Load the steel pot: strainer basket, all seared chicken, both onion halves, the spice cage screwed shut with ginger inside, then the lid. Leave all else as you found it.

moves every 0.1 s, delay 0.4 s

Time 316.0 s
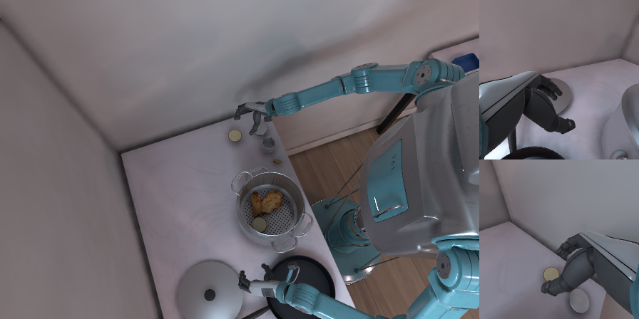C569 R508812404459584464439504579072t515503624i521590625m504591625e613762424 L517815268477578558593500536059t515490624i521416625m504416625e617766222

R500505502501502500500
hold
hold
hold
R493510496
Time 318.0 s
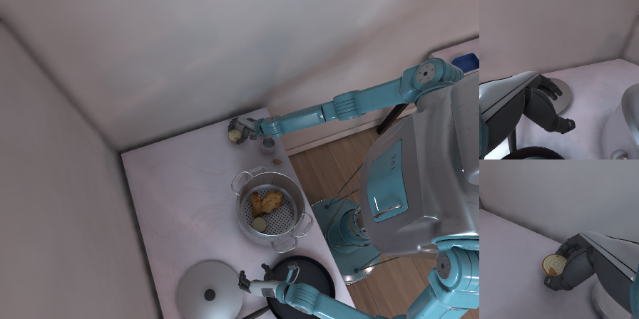C569 R499842406452584474452500587049t516515624i521579625m504578625e597766399 L517816268477578558593500536059t515490624i521416625m504416625e617766222

R503461487501499501500
R506456478502498502500t500508499
R507456471502497503500
R507457468503496503500
R507458466503495503500e508502503
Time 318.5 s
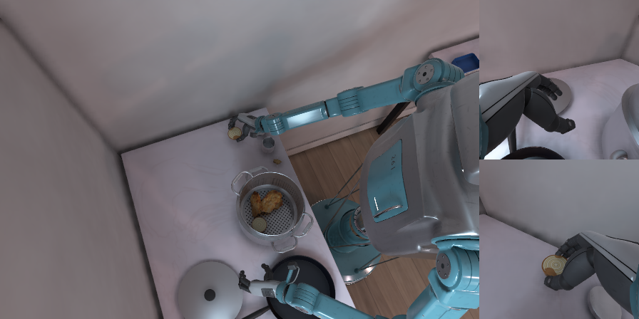C569 R499833405452584474452499588047t515515624i521577625m504577625e601767403 L517815268477578558593500536059t515490624i521416625m504416625e617766222

R507460464502495502500e504501501
R507463462501495502500e501502497
R508466459501494501500
R508469457500493501500
R508472455499492500500
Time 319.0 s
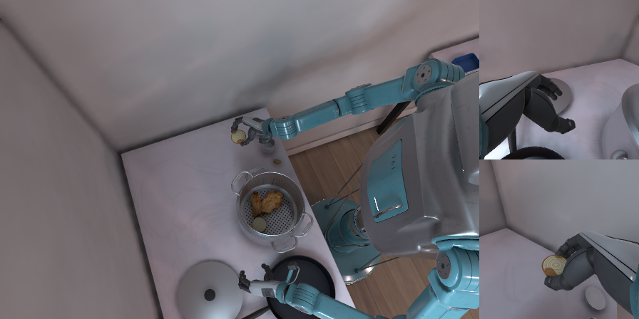C569 R503810389449582475446492584047t515515624i521577625m504577625e609769408 L517815268477578558593500536059t515490624i521416625m504416625e617766222

R508475454499492499500m501497500
R508478452499491499500e489500485
R508480451499491499500e488499484
R509484451498491498500e484496486
R509488449498490496500e481493487
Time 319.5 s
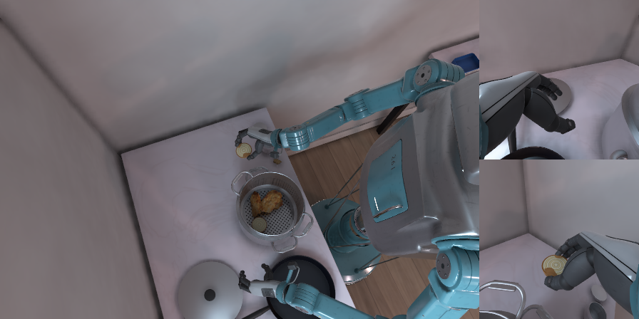C569 R508795370451582470438491578047t515515624i521577625m504577625e609771403 L517815268477578558593500536059t515490624i521416625m504416625e617766222

R509494449499489495500t501509499e483494483
R509499449499489494500e487497477
R510504448498489494500e490498474
R510509449498489493500e491497473 L500500500
R508510456499490493500e493496476
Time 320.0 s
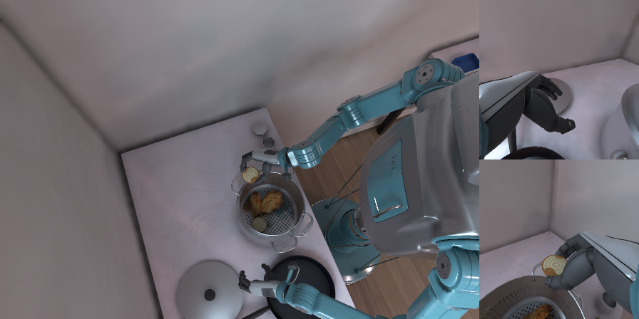C569 R514785343460583461426495567047t515515624i521577625m504577625e601769395 L517815268477578558593500536059t515490624i521416625m504416625e617766222

R506510465499492494500e494496481
R504506477499495497500
R502503490
hold
hold
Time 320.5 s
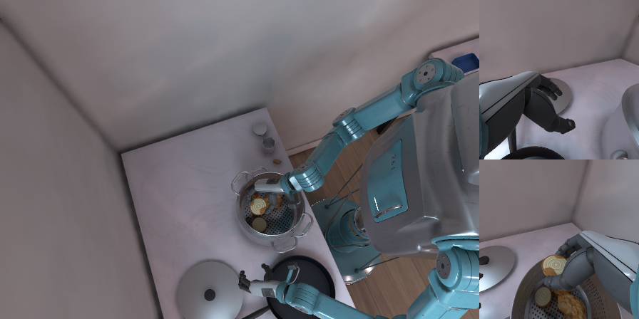C569 R520789315479586453414507550046t515516624i521577625m504577625e596768381 L517816268477578558593500536059t515490624i521416625m504416625e617766222

hold
hold
R501514501500499499500
R502529501
R501541500500499499500
R500547500
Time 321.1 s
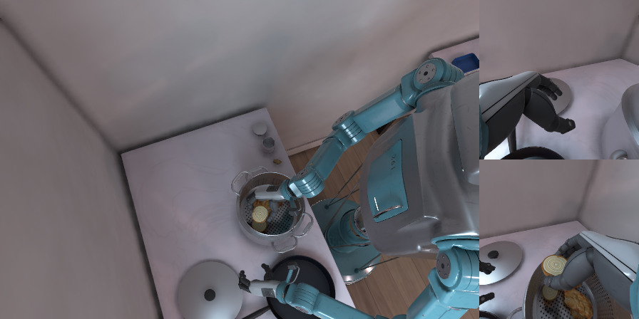C569 R521790311482586452412508547046t515516624i521577625m504577625e596767378 L517816268477578558593500536059t515490624i521416625m504416625e617766222

R501549500e508504498
R501546500e506503497
R500537500e503501496
R500527500e498499498
R500520500e495497501
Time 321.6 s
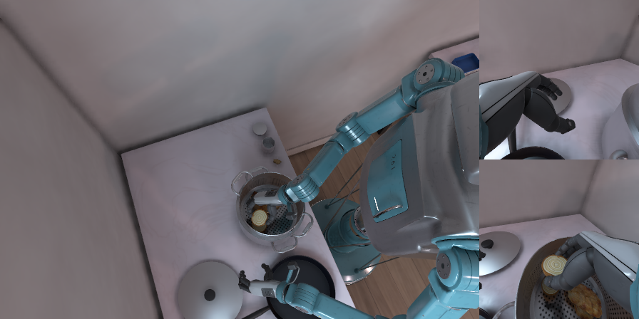C569 R522808311484586452412510546046t515516624i521577625m504577625e599769378 L517816268477578558593500536059t515490624i521416625m504416625e617766222

R500517501e496498500
R500510501t500505500i500497500m500499500e498499499
R501503500t500498500i500503500m500504500
R501501500t500494500i500507500m500507500
Rt500494500i500507500m500507500
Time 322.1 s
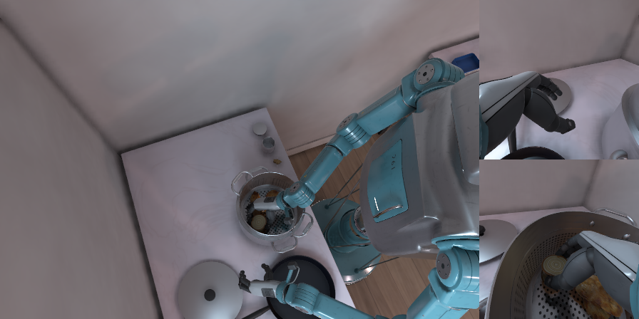C569 R522825311484586452412509546046t515516624i521577625m504577625e600769377 L517816268477578558593500536059t515490624i521416625m504416625e617766222

Rt500495500
Ri500502500
Rt500499500
hold
hold
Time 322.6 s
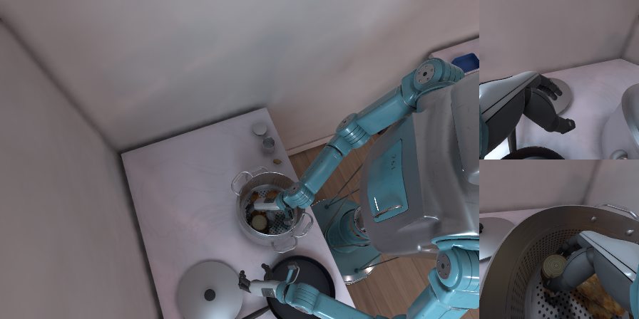C569 R522826311484586452412509546060t515510624i521585625m504584625e600769377 L517816268477578558593500536059t515490624i521416625m504416625e617766222

R500485500
R500469500
R499456500
R499450500e491495509
R500446501500498499500e487493510
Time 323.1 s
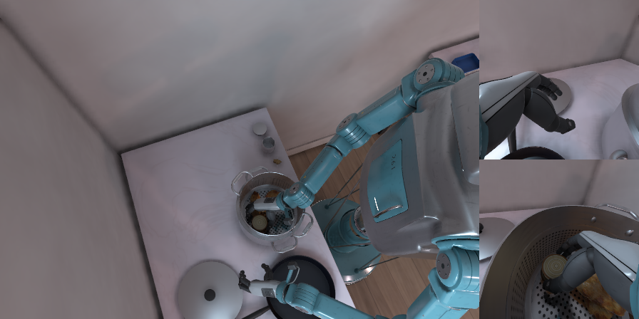C569 R522826311484586452412510546062t515508624i521585625m504585625e600769377 L517816268477578558593500536059t515490624i521416625m504416625e617766222

R501447505501495498500t500503500i500497500m500497500e485491511
R503449512503489496500t500508500i500495500m500495500e482488518
R505453519505482494500t500505500i500495500m500495500
R506460524506477492500t500504500i500495500m500495500
R507467527506475491500t500504500i500495500m500495500
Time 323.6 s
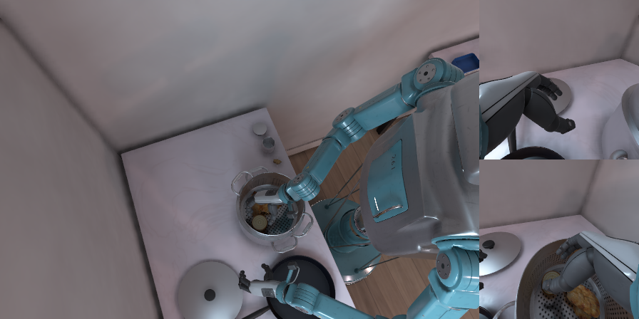C569 R522801312485586452411510545062t515508624i521585625m504585625e596768381 L517816268477578558593500536059t515490624i521416625m504416625e617766222

R508475531505473493500i500495500m500496500
R508483534504472495500t500500499i500499500m500499500
R508495538501472499500t500504500i500497500m500498500
R508506540498473502500t500501500i500499500m500499500
R509516542495473504500t500502500i500498500m500498500
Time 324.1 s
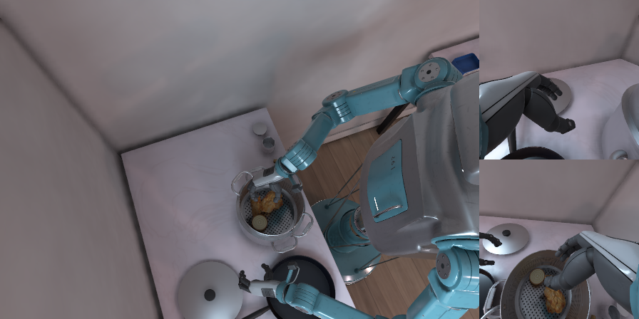C569 R526780323512591460402518512046t515516624i521577625m504577625e586759393 L517816268477578558593500536059t515490624i521416625m504416625e617766222

R508522543494473505500i500501500m499500500
R508527543494474507500m500501500
R509529541495474508500i500501500m500501500
R510532539497474508500t500499500
R510535537498473509500
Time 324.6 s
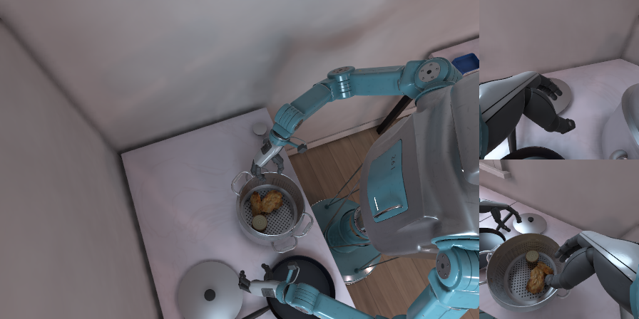C569 R531781344527591469408515463041t515519624i521574625m504575625e590754414 L517816268477578558593500536059t515490624i521416625m504416625e617766222

R511538535500473510500
R512540532502474511500
R513542529503475513500
R513543526504476513500
R511537520504480511500
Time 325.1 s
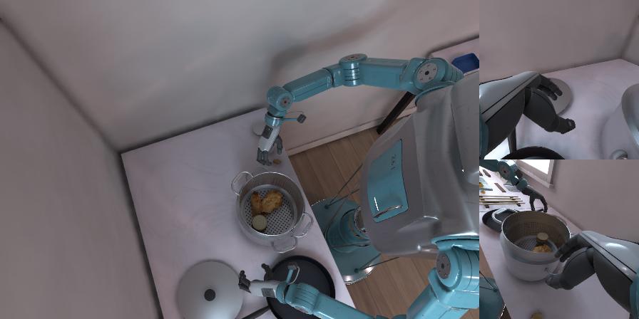C569 R535798366527593475435499424042t515518624i521575625m504576625e600753426 L517816268477578558593500536059t515490624i521416625m504416625e617766222

R508527514503486508500
R504515508502492505500
hold
hold
R500499499
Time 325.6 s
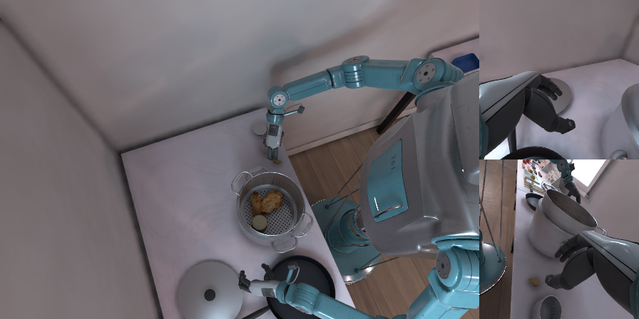C569 R540819380515598489470493405042t515518624i521575625m504576625e603756426 L517816268477578558593500536059t515490624i521416625m504416625e617766222

hold
hold
R501512499500499500500
R503525498500497500500
R505534496500497500500
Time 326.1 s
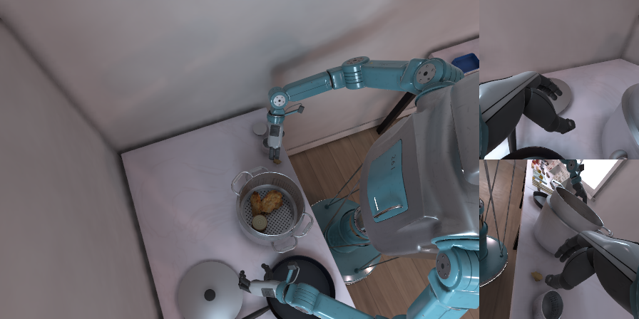C569 R541821381512599490475494403042t515518624i521575625m504576625e604756425 L517816268477578558593500536059t515490624i521416625m504416625e617766222

R505536496501497501500
R504534497
R503529497500499500500t500502500i500497500m500497500
R502523498500499500500t500508500i500492500m500491500
R501516499t500511500i500488500m500488500
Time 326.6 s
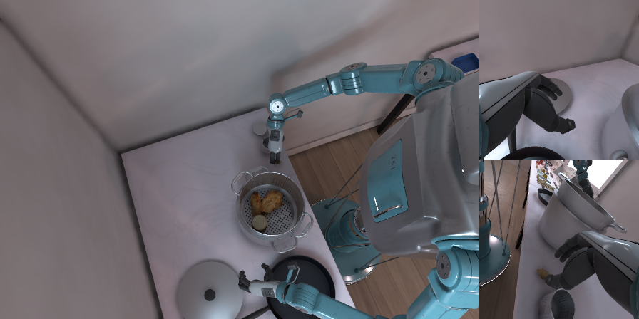C569 R542832380513599491478494403042t515518624i521575625m504576625e602759421 L517816268477578558593500536059t515490624i521416625m504416625e617766222

R501508500t500511500i500488500m500487500
Rt500510500i500489500m500492500
Rt500509500i500494500m500494500
Rt500500499i500499499m500499499
R501502500t500504498i499496498m500497498
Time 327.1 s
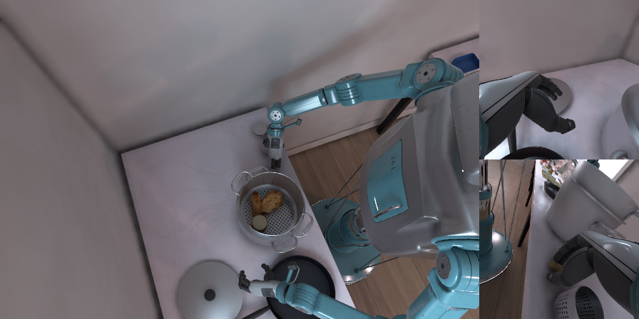C569 R544844379512599491480494402024t515526624i521566626m504565626e599762412 L517816268477578558593500536059t515490624i521416625m504416625e617766222

Rt501509497i499493498m500496498
Rt501511497i500493498
Rt501512497i500493498m500495499
hold
R500496500i499493498
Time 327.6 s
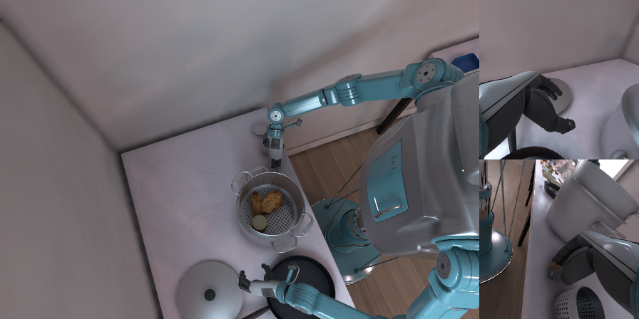C569 R544844379512599491480494402016t515530624i521560625m504561625e599762412 L517816268477578558593500536059t515490624i521416625m504416625e617766222

R500487501
R498476505501500501500
R494467512502500503500
R489466520503500505500
R484472528504500506500e501484521
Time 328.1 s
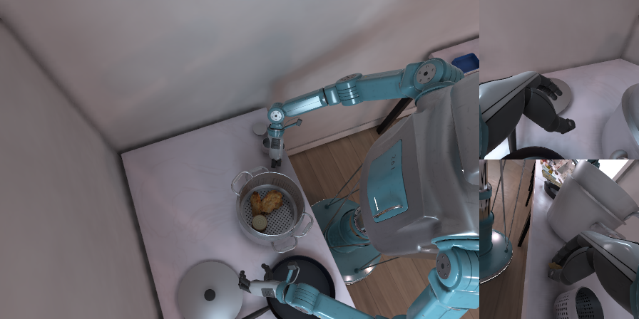C569 R544843379512599492480494402014t515530624i521560625m504560626e599762412 L517816268477578558593500536059t515490624i521416625m504416625e617766222

R483479530505500506500
R486485525504500505500
R492491515503500504500
R496496506
hold
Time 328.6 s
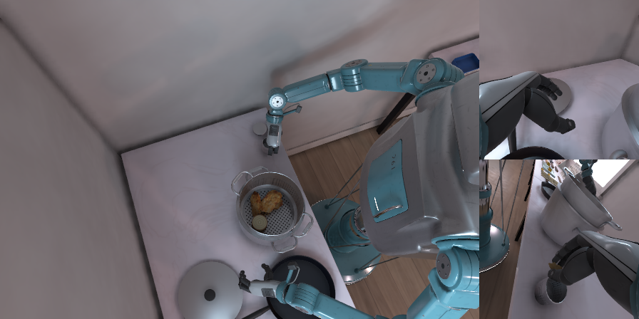C569 R538828389504600497480498402014t515530624i521559626m504560626e603757423 L517815268477578558593500536059t515490624i521416625m504416625e617766222

hold
hold
R501507500
R501513500
R501514500
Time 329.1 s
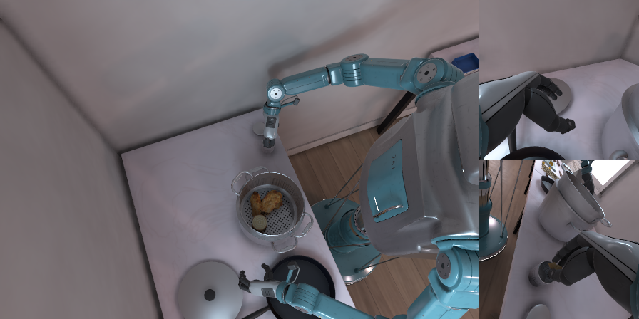C569 R534825394500600500481500402014t515530624i521559626m504560626e602754427 L517816268477578558593500536059t515490624i521416625m504416625e617766222

R500512499t500509497i500495498m501497498
Rt500503499i500498499m500499499
R500502500t500499500i500501500m500501500
Rt500499500i500502500m500501500
Rt500498500i500502500m500502500
